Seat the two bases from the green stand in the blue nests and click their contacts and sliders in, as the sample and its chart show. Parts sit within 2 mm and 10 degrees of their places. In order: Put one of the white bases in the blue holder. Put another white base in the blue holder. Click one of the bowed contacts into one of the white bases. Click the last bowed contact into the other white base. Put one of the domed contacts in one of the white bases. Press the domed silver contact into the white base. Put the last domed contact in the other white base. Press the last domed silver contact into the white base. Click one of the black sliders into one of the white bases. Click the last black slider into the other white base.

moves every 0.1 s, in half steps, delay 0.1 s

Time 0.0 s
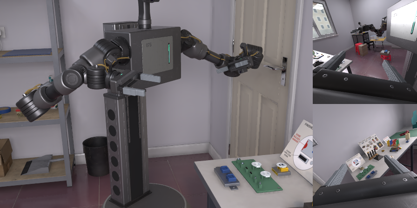C517 R494569526590507457457516411110e378595567 L580580648423507437443536574110e611597750

hold
R500494500 L500496500
R500484500e500484500 L500484500e500484500
R500468500e500468500 L500466500e500466500
R500452500e500452500 L500450500e500454500
R498442501e499442494 L498442501e502450499
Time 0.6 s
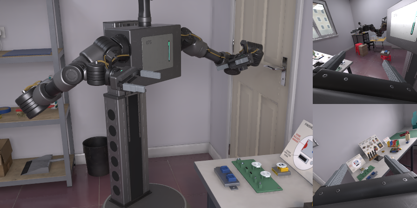C517 R494564526590507457457516411110e378592567 L580575648423507437443536574110e611594750

R500444500e500446496 L500446500e502452499
R501452502e499452498 L500452500e500454500
R500456500e501456502 L500456500e500456500
R500454500e500454500 L500454500e500454500
R500456500e501456502 L500456500e500454500
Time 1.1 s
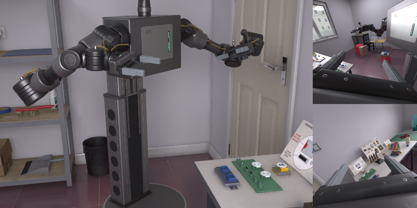C517 R494552526590507457457516411110e378579566 L580562648423507437443536574110e612582749

R500456500e501456502 L500456500e498454501
R500464500e500466509 L500464500e497456504
R500478500e502480508 L500478500e497470504
Re500494504
hold
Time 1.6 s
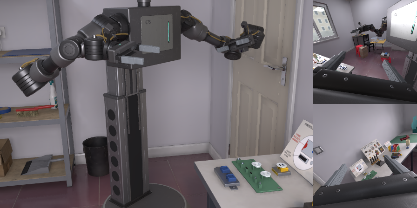C517 R494543526590507457457516411110e378570567 L580554648423507437443536574110e611572750

R500500500 L500500500
hold
hold
B500500501
B501500507
B502500519
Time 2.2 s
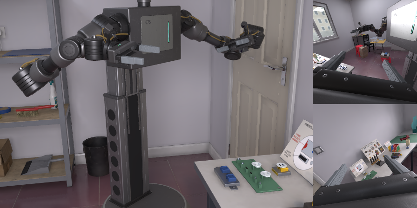C517 R494543526590507457457516411110e378570567 L580554648423507437443536574110e611572750

R503500501 L503500501 B504500533
B506500545
R505498502 B507500555
B508500564
R503498501 L499500503 B509501572
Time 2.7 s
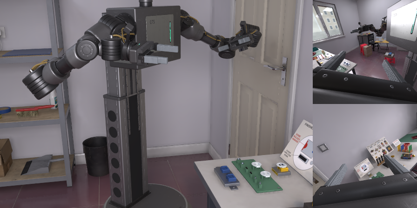C517 R515543528595507469468516407110e395570554 L585554660431507428434536566110e603572765

B510501577
B510501579
R501500502 B510501580
B510501579
B510501574
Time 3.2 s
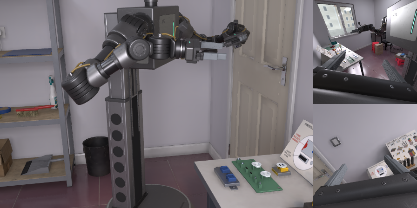C517 R560543542600507496495516401110e437569534 L591554688453507412419536546110e579572794

B509501568
B508501561
B506500551
L499498498 B505500541
R496498497 B503500529
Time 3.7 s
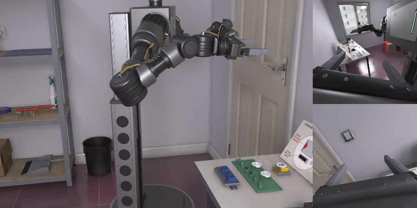C517 R594543563598507520519516403110e477569526 L590554712476507403410536525110e553572812

B502500516
R495500496 L501500497
hold
hold
hold
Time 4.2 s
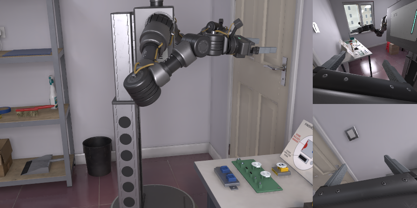C517 R600543569597507525524516404110e485570526 L589554717481507402409536520110e547572815

R501500502
hold
hold
hold
R497508495500502504460
R496520489500506509460
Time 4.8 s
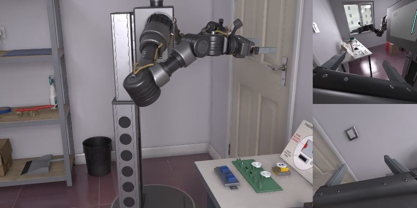C517 R600543569597507525524516404110e485570526 L589554717481507402409536520110e547572815

R492540477501510518460
R490558466500514525460
R486576455500518532460
R485590449501522538500
R484604443500526546500
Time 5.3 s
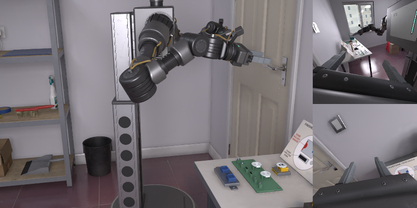C517 R598557561596526515510520402050e482566525 L589554717481507402409536520110e547572815

R483612436500528548500
R481620433501528550500e520432475
R478624432502530552500e532426471
R478628432500530553500e552418471
R479626434501528550500e563414474
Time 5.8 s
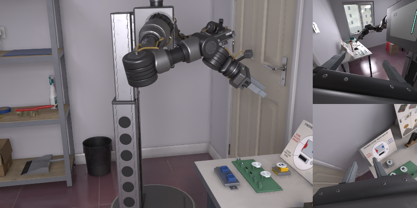C517 R594585545578562494478518404046e485552519 L588554717481507402409536520110e547572815

R482622439500526548500
R482618444499524544500
R483606450498522538500
R484598456500518532500
R490582469500514525500e612430515
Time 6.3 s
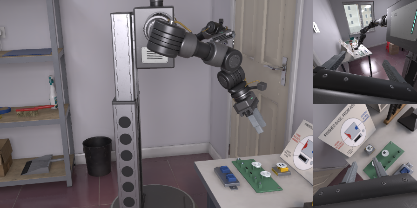C517 R589615531547586480454505411046e505529515 L589554717481507402409536520110e547572815

R494568481500510516500e598456519
R495548491500504509500e566474516
R496532497e537494509
R497514499e514498504
hold
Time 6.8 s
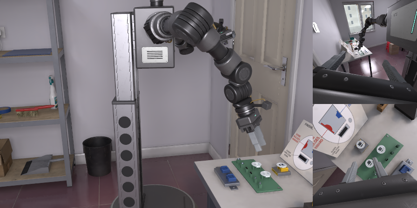C517 R588628527536591478449500414046e526519519 L589554717481507402409536520110e547572815

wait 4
R500500500
hold
hold
R499506498
R495512496
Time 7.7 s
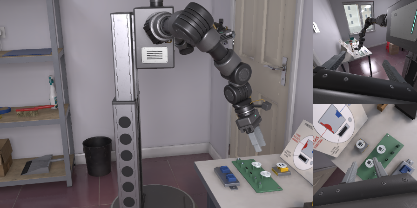C517 R588628527537590479449500414046e526519519 L589554717481507402409536520110e547572815

R492522493e511502503
R489530492e519500505
R490538494e524510505
R493540495e527512508
R495538498e560494521
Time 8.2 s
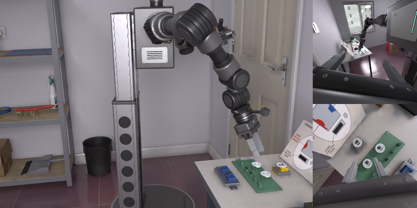C517 R587634526537590478449500414046e529520520 L589554717481507402409536520110e547572815

R499526498e597472542
R502510499e584468540
Re542484522
hold
hold
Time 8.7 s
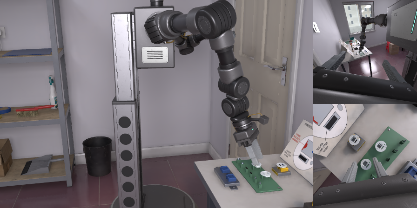C517 R586640525537591478449500414046e545516526 L589554718481507402409536520110e547572815

hold
hold
hold
R501498502e490506494
hold
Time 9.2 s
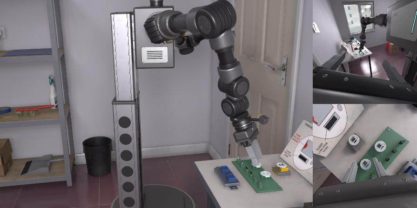C517 R586640525537591479449500414046e545516526 L589554717481507402409536520110e547572815

hold
hold
hold
hold
R500498500500500500496
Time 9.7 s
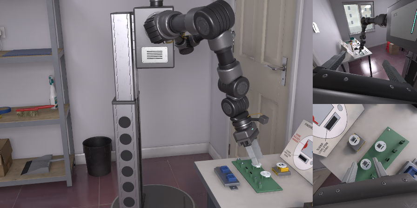C517 R586640525537591478449500414046e544516526 L589554717481507402409536520110e547572815

hold
R500500500
R500500500500500500496
hold
R500500500500500500496
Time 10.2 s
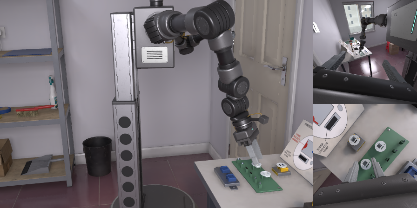C517 R586640525537591479449500414038e544516526 L589554717481507402409536520110e547572815

hold
R500500500500500500496
hold
R500500500500500500496
hold
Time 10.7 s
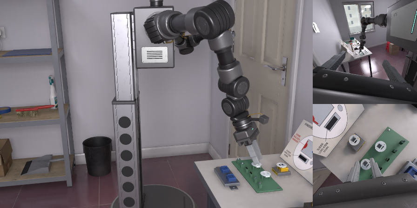C517 R586640525537591479449500414030e544516526 L589554717481507402409536520110e547572815

R500500500500500500496
hold
R500500500499500498496
hold
R498500501500500500496
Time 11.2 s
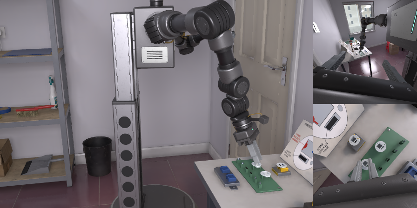C517 R586640525537590478449500414018e544517526 L589554717481507402409536520110e547572815

hold
R500498500500500500496
hold
R500500500500500500497
hold
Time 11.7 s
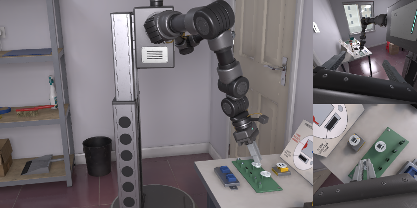C517 R586640525537590478449500414010e543516526 L589554717481507402409536520110e547572815

R500500500500500500540
R500494500500502500540
R500484500500504500540
R500474500499504498534
R498470501
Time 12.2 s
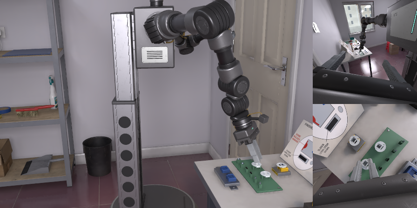C517 R586639525537590478448500414027e543516526 L589554717481507402409536520110e547572815

R498476501500502500500
hold
hold
R500500500
hold
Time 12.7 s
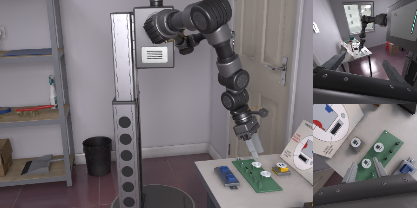C517 R586634525537590477447500415046e541512525 L589554717481507402409536520110e547572815

hold
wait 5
R499500498
hold
hold
hold
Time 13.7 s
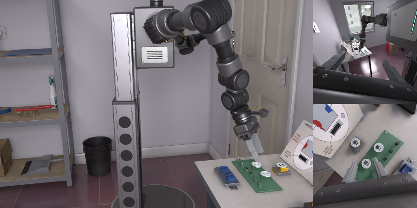C517 R586634525537590477447500415046e541512525 L589554717481507402409536520110e547572815

hold
R499498498
R498494492
R493490483497502499500
R490484474496504500500
R486480467494504501500
R483474457494506501500
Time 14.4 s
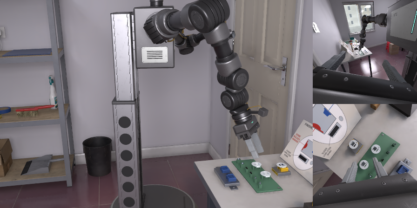C517 R585632522537590475446499416046e539511524 L589554717481507402409536520110e547572815

R478474453493508499500e462486489
R472472449494508501500e451486486
R467472450492510502500e448488485
R463474450492510502500e447490486
R458480455495510503500e442494487
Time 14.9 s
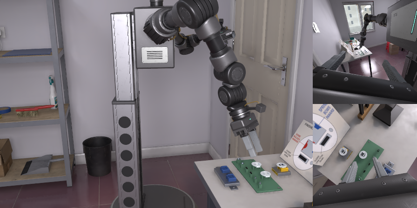C517 R579626511534589468441494419046e529507522 L589554717481507402409536520110e547572815

R456484458497510504500e439502486
R457488464499512503500e438506487
R458496473499510503500e440514488
R461504483502510503500e440524488
R467510494504508503500e447534488
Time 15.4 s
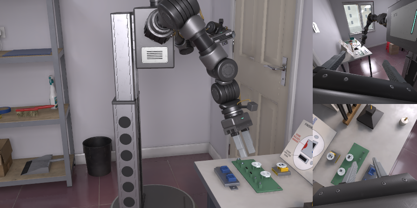C517 R569622501529589464434491425046e514508518 L589554717481507402409536520110e547572815

R471518502504506503500e450540489
R481524511505502502500e458544491
R493528520507500501500e468550493
R505530529507498501500e478554494
R518528536506496499500e487560493
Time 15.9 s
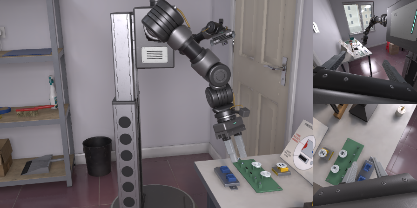C517 R563627502527591467432493427046e503517516 L588554717481507402409536520110e547572815

R529528539505494497500e493560495
R537526541503492498500
R543520544503490498500
R546516545503488496500
R548512544503488496500
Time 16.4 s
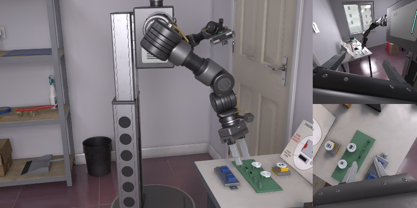C517 R570633512529591472436497423046e502531515 L589554717481507402409536520110e547572815

R547508543501488497500e526534501
R544504537501488497500e528528505
R544498533500488496500e525520504
R538500531501490497500e523520503
R529498523499494498500e520514503
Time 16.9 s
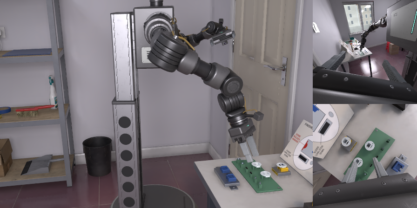C517 R581635522535591476444500417046e507540516 L589554717481507402409536520110e547572815

R522498515499494498500
R512498509
hold
hold
hold
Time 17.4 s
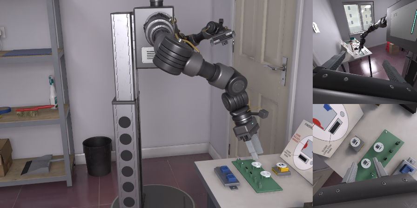C517 R586635525536590478448500415046e510542516 L589554717481507402409536520110e547572815

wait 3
R500504500
R501510502
R501518502
R500524500
R500526500
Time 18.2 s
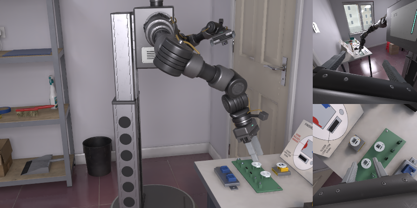C517 R586637525536590478448500415046e511543516 L589554717481507402409536520110e547572815

R500526500
R500520500
R500516500
hold
hold
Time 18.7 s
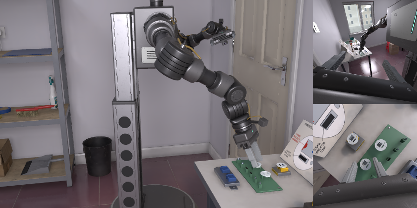C517 R586643525536590478448500415046e512546517 L589554717481507402409536520110e547572815

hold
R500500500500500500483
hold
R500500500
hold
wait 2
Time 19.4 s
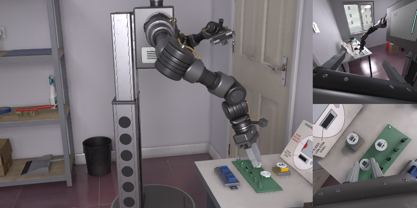C517 R586643525536590478448500415033e512547517 L589554717481507402409536520110e547572815

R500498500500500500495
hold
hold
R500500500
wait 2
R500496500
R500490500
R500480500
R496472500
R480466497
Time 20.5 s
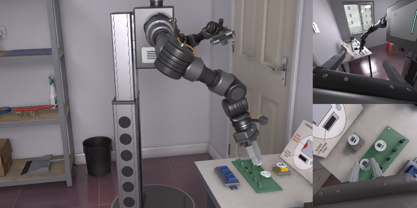C517 R586639525536590478448500415033e511545517 L589554717481507402409536520110e547572815

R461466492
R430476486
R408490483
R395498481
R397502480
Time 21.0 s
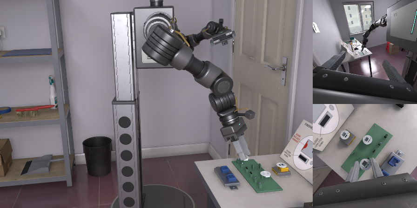C517 R571634522536590477447500415033e503534515 L589554717481507402409536520110e547572815

R417508482
R440516488
R467518494
R487514498
R497510499
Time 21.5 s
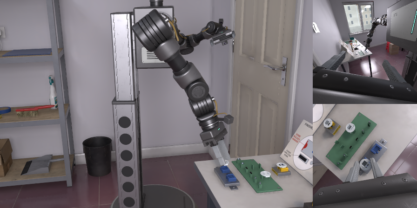C517 R555637519537590478448500415033e496523515 L589554717481507402409536520110e547572815

hold
hold
hold
R501504502
R501508502
R501510502
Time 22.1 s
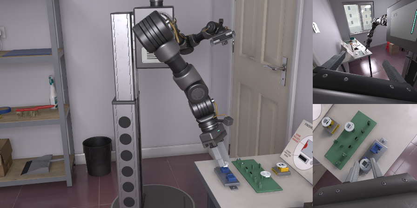C517 R555638519536590478448500415033e496524515 L589554717481507402409536520110e547572815

R500508500
R500508500
R499506498
R500506500
R500504500
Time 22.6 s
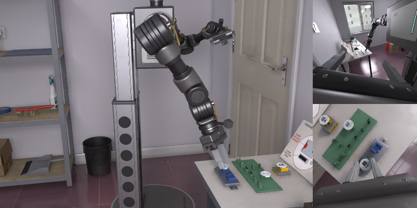C517 R555641519536590478448500415033e497526515 L589554717481507402409536520110e547572815

hold
hold
hold
R500498500500500500513
hold
hold
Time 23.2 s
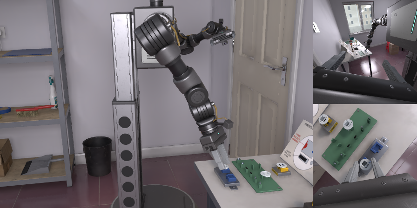C517 R555641519536590478448500415044e497526515 L589554717481507402409536520110e547572815

R500496500
R500488500
R503480501
R513482495
R528488489
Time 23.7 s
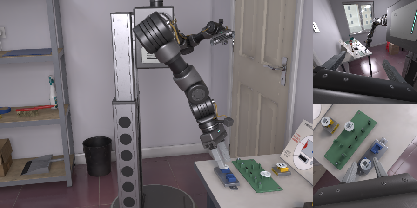C517 R556638519536590478448500415046e496524515 L589554717481507402409536520110e547572815

R551494481
R572496473
R588498469
R593500466
R592500467
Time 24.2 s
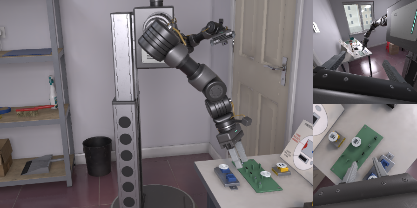C517 R571637514536590478448500415046e500530515 L589554717481507402409536520110e547572815

R582502470
R563508478
R544514484
R523520492
R507522496
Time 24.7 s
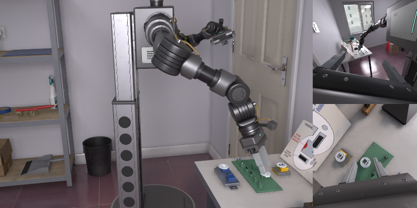C517 R588639508536591478448500415046e509543516 L589554717481507402409536520110e547572815

R500518500
R498512501
R500506500
hold
R500500500
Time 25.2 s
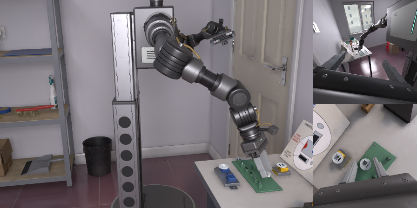C517 R588643507536590478448500415046e511545517 L589554717481507402409536520110e547572815

hold
hold
R500500500500500500483
hold
hold
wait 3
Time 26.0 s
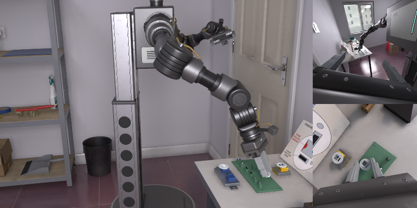C517 R588643508536590478448500415033e511546517 L589554717481507402409536520110e547572815

R500500500500500500495
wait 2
R500494500
R498488501
R500480500
R496474500
R481468499
R461466496
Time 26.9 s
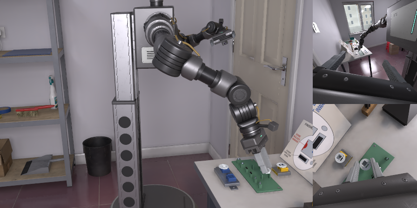C517 R587638508536590478448500415033e509542516 L589554717481507402409536520110e547572815

R430476494
R406488491
R392498492
R396502490
R415508492e467456502
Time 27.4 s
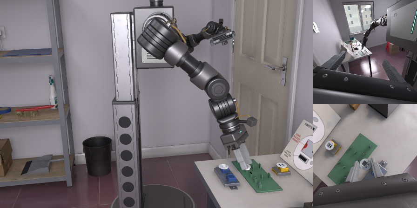C517 R568635506536590477447500415033e499529515 L588554717481507402409536520110e547572815

R437516494
R469516499
R487514498
R500510500
hold
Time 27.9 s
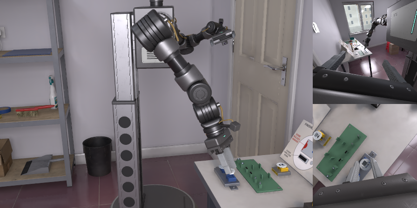C517 R557638504536590478448500415033e495523515 L589554717481507402409536520110e547572815

R500502500
hold
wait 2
R500504500
R500508500
R500510500
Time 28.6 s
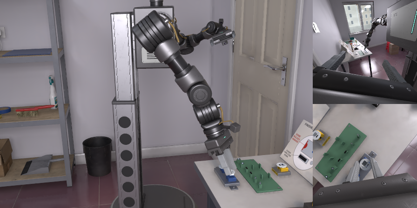C517 R557639504536590478448500415033e495524515 L589554717481507402409536520110e547572815

R500510500
R500508500
R500506500
R500506500
hold
